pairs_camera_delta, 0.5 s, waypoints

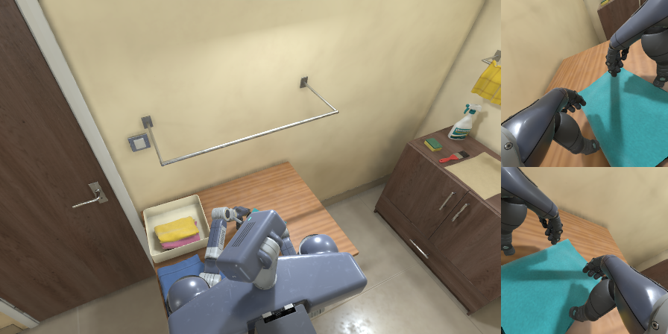R 102 325 1504, -11 63 77, 11 -76 64, 73, tips 15 3 124, 21 91 126, 4 90 126, -12 91 122, -27 89 109. L -32 291 1539, 12 70 71, -56 64 -53, 73, tips 15 -2 124, 21 -91 125, 4 -91 125, -13 -91 121, -27 -92 108. Base. Camera 2159, 0 -70 -72

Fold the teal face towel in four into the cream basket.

R: position x=+9 y=+8 z=+9 rotation rx=-0.5 ry=+1.5 rz=+1.7 grip=-1 thumb thumb_x=+0 thumb_y=+0 thumb_z=+0 index index_x=+0 index_y=+0 index_z=+0 middle middle_x=+0 middle_y=+0 middle_z=+0 ring ring_x=+0 ring_y=-1 ring_z=+0 little little_x=+0 little_y=+0 little_z=+0 | L: position x=+18 y=+2 z=+12 rotation rx=-0.4 ry=+2.9 rz=+3.2 grip=+1 thumb thumb_x=+0 thumb_y=+0 thumb_z=+0 index index_x=+0 index_y=+0 index_z=+0 middle middle_x=+0 middle_y=+0 middle_z=+0 little little_x=+0 little_y=-1 little_z=-1 | base forward=+0 left=+0 turn_left=+0.0
